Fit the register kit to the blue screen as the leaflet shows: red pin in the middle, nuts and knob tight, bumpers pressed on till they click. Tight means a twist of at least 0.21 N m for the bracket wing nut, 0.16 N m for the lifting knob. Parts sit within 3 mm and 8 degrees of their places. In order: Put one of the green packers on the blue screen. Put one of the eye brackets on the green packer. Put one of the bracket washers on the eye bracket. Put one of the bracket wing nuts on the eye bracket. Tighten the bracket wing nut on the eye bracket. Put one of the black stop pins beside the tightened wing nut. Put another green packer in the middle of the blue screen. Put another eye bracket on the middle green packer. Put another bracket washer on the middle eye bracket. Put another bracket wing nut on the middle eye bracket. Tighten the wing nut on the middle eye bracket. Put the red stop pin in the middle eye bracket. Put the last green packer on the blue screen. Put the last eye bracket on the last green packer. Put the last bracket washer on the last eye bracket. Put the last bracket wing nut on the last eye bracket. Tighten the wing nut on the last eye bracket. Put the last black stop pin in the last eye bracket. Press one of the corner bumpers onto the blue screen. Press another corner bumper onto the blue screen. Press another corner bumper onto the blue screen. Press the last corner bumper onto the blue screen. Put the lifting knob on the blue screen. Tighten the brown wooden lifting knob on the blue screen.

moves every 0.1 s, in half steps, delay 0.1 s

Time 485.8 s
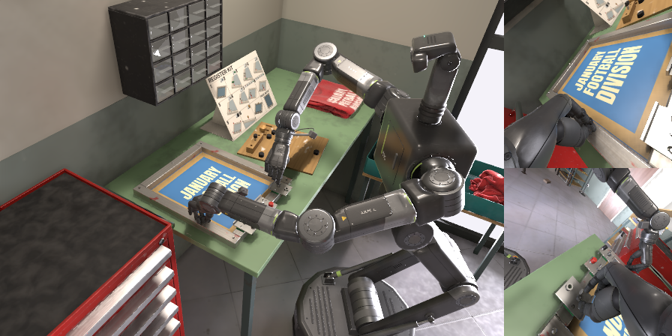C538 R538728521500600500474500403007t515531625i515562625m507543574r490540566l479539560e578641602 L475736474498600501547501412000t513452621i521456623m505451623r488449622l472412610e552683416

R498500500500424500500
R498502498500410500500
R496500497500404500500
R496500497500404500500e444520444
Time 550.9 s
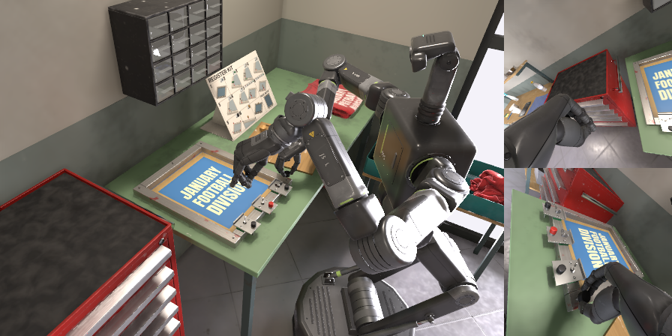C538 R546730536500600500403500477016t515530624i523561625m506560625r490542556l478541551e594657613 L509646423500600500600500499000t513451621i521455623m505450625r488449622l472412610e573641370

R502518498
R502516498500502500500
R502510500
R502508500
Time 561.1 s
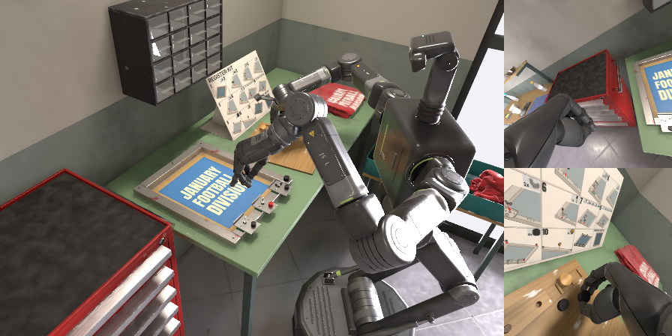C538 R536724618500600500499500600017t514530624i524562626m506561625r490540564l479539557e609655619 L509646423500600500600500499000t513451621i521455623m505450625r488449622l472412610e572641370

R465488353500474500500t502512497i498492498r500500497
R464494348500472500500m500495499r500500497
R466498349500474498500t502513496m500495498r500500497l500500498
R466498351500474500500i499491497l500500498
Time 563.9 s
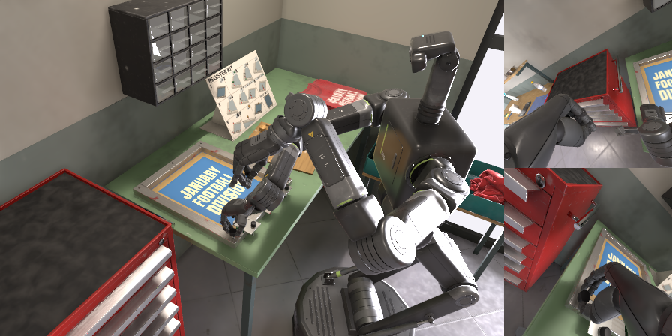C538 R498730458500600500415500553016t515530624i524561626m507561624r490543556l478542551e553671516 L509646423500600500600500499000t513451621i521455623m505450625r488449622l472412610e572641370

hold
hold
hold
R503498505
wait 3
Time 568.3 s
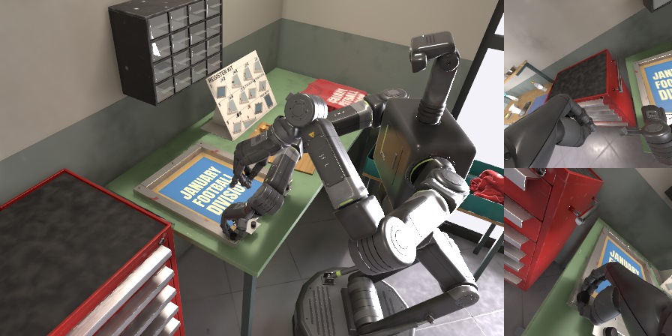C538 R498735459500600500415500553022t515527624i524563625m507563625r490543556l478542551e553674517 L509646423500600500600500499000t513451621i521455623m505450625r488449622l472412610e572641370

Ri500504500r500499504l500499504
Rr500499503l500499503
Rr500498506l501499506
R502494500
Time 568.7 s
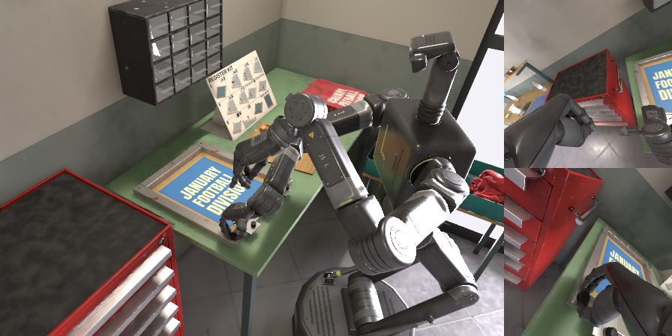C538 R498735459500600500415500553030t515524624i524569625m507569625r490542560l478540554e553674517 L509646423500600500600500499000t513451621i521455623m505450625r488449622l472412610e572641370

R502490500t500501500r500499505l501499504
R502484502r500500502l500500502
R502482502
R502474502r500500501l500500501
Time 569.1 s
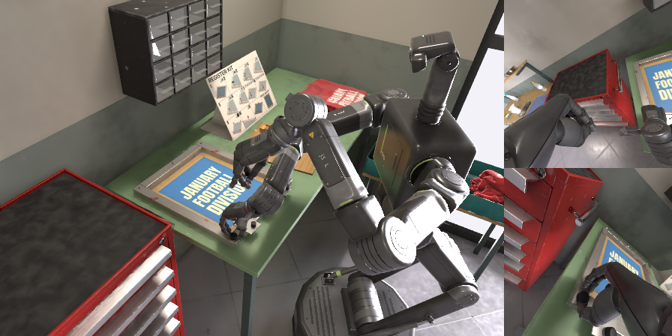C538 R498734458500600500415500553030t515524624i524569625m507569625r490540565l479539559e553674517 L509646423500600500600500499000t513451621i521455623m505450625r488449622l472412610e572641370

R504466503
R502462502
R502464502
R502476502
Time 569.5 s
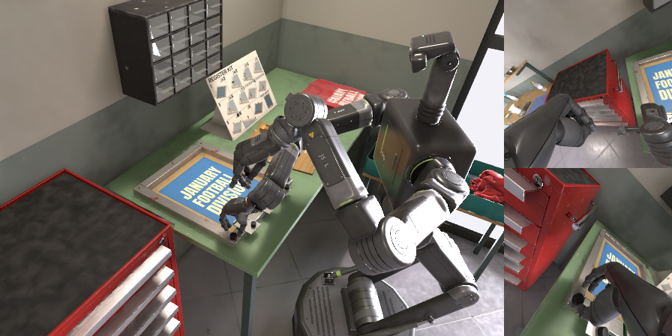C538 R498728458500600500415500553029t515525624i524569625m507569625r490540566l479539560e552671518 L509646423500600500600500499000t513451621i521455623m505450625r488449622l472412610e572641370

hold
hold
R502496502
hold
hold
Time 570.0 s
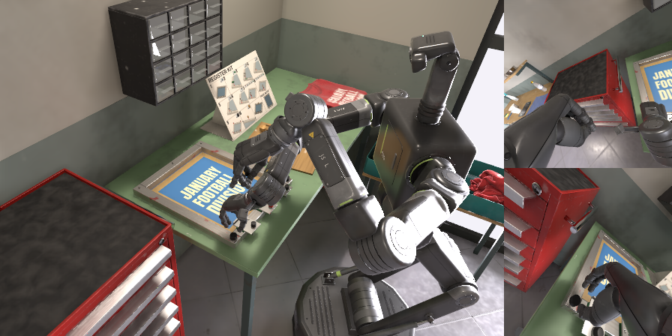C538 R498725459500600500415500553029t515525624i524569625m507569625r490540566l479539560e552670518 L509646423500600500600500499000t513451621i521455623m505450625r488449622l472412610e572641370

R513486519e492490519
R525476538e487486548
R544476568e482490584
R560488591e486500605
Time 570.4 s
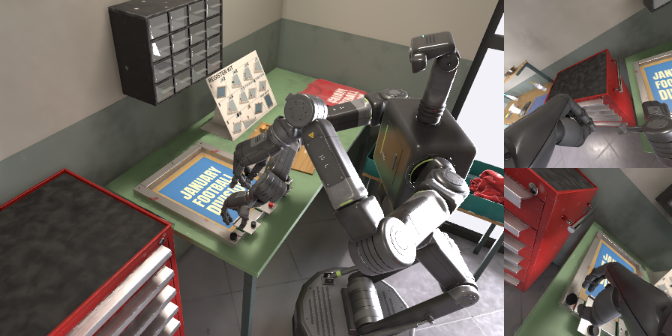C538 R500723461500600500415500553029t515525624i524569625m507569625r490540566l479539560e551668522 L509646422500600500600500499000t513451621i521455623m505450625r488449622l472412610e572641370

R572494610
R577496617
R581498620e509488622
R580498622e514458619
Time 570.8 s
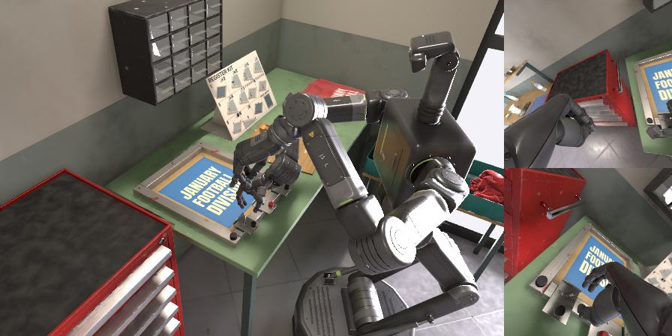C538 R512722480499600499415500553029t515525624i524569625m507569625r490540566l479539560e549669545 L509646423500600500600500499000t513451621i521455623m505450625r488449622l472412610e572641370

R580496622502500498500e520448616
R582496624e532464616
R580494622e544482619
R579492619e553488614
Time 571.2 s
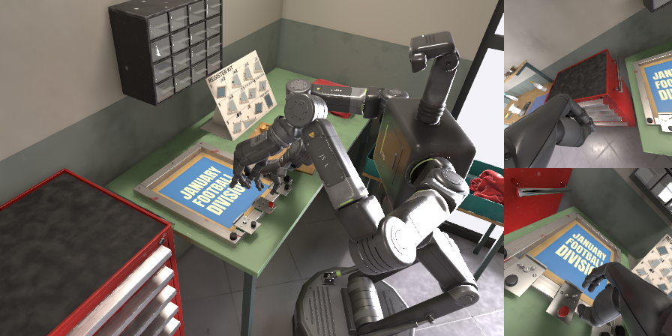C538 R527721503499600500415499553029t515525624i524569625m507569625r490540566l479539560e553662568 L509646423500600500600500499000t513451621i521455623m505450625r488449622l472412610e573641370

R566498598
R551506575
R528508542
hold
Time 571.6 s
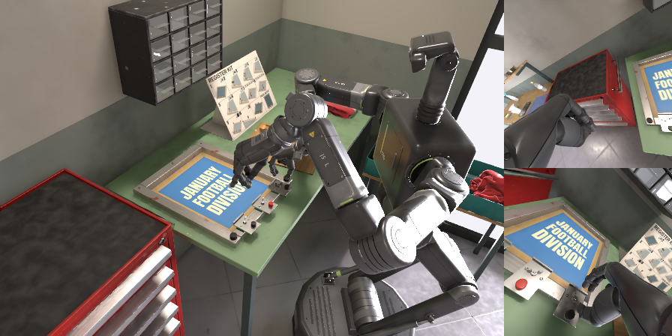C538 R540721522499600500415499553029t515525624i524569625m507569625r490540566l479539560e563661586 L509646423500600500600500499000t513451621i521455623m505450625r488449622l472412610e572641370

hold
hold
R502498500
hold
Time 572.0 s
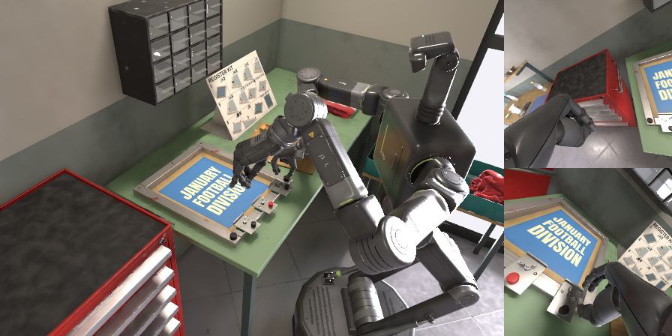C538 R541722524500600500415500553029t515525624i524569625m507569625r490540566l479539560e564661588 L509646423500600500600500499000t513451621i521455623m505450625r488449622l472412610e572641370

B500500501
B503502508
B509505521
B515510536
B521514549
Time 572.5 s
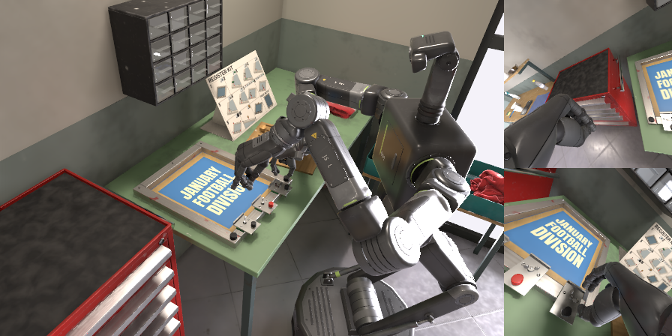C538 R539722521499600500414500551029t515525624i524569625m507569625r490540566l479539560e560661586 L510645419500600500600500502000t513451621i521455623m505450625r488449622l472412610e574641368

B525517561
B528519569
B530521574
B531522575
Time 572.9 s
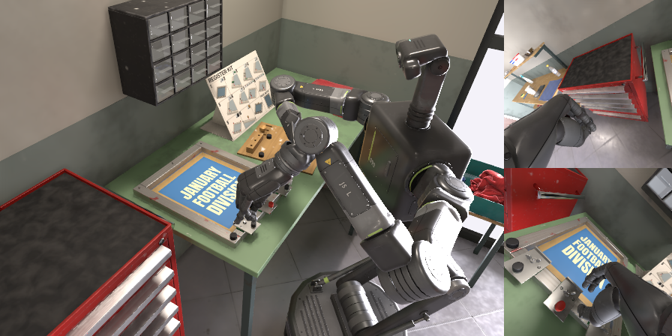C538 R524722497500600500407500536029t515525624i524569625m507569625r490540566l479539560e534661565 L512646392500600500598500518000t513451621i521455623m505450625r488449622l472412610e585641352

B530521574
B528519569
B526517563
B521514550
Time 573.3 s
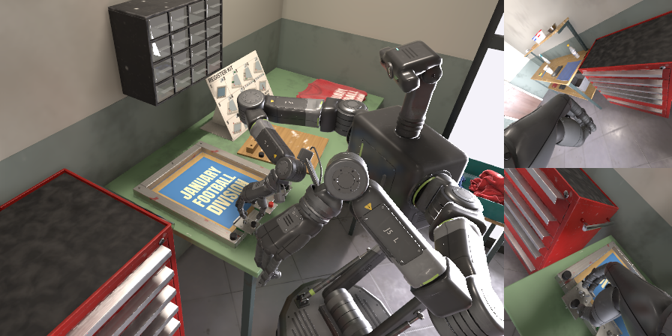C538 R511722464500600500401500515029t515525624i524569625m507569625r490540566l479539560e507661532 L522646358500600500592500539000t513451621i521455623m505450625r488449622l472412610e602641335

B516511538
B509506523
hold
hold
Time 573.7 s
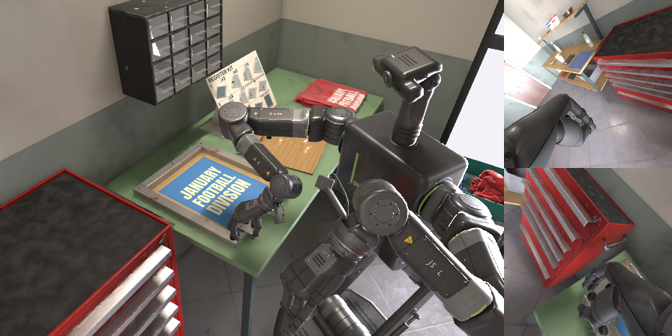C538 R508722444500600501400500503029t515525624i524569625m507569625r490540566l479539560e495661512 L530646340500600500587500549000t513451621i521455623m505450625r488449622l472412610e612641327

hold
hold
hold
hold
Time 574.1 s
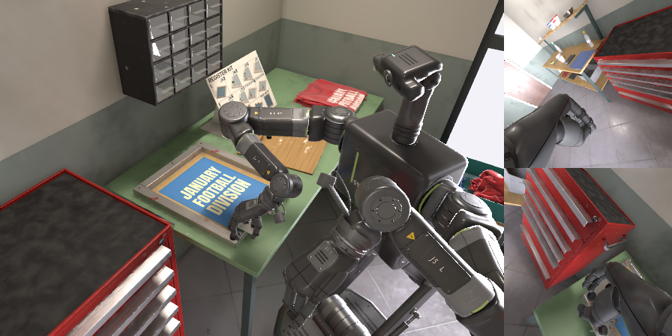C538 R508722445500600500400500503029t515525624i524569625m507569625r490540566l479539560e495661512 L531646342500600500587500549000t513451621i521455623m505450625r488449622l472412610e612641328

hold
hold
R481498513500496500500t500499500i500502500m500501500
R458498527500492500500t500498500m500502500
